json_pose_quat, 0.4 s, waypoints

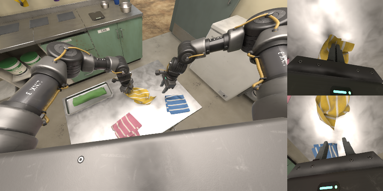R 485 -180 956, 0 21 -98, 100 4 1, 45. L 548 61 862, 7 -4 -100, 85 -52 8, 2. Base. Head -7 60. Camera 115 3 1533, 49 -7 -87, -12 -99 1
{"right": {"position": [0.485, -0.180, 0.956], "rotation": [0.073, -0.690, -0.716, -0.075], "gripper": 0.045}, "left": {"position": [0.548, 0.061, 0.862], "rotation": [0.033, 0.871, 0.491, 0.020], "gripper": 0.002}, "base": [0.000, 0.000, 0.000], "head": [-0.122, 1.050]}

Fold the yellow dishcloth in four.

{"right": {"position": [0.485, -0.182, 0.957], "rotation": [0.072, -0.692, -0.714, -0.076]}, "left": {"position": [0.546, 0.057, 0.861], "rotation": [0.029, 0.873, 0.486, 0.016], "gripper": 0.001}}
